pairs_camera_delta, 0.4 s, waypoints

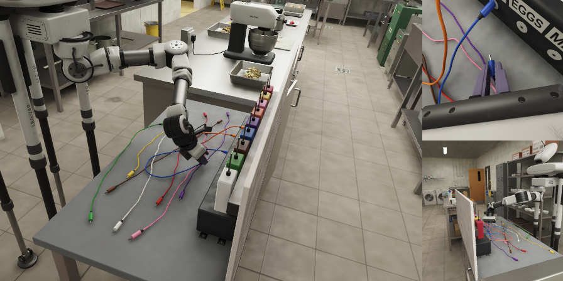R -30 72 1137, 37 52 77, 61 49 -62, 10. Base. Camera 717, 9 -83 -55

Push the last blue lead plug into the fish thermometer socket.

position x=+24 y=-47 z=-70 rotation rx=-2.3 ry=+22.4 rz=+14.7 grip=-10 | base forward=+0 left=+0 turn_left=+0.0
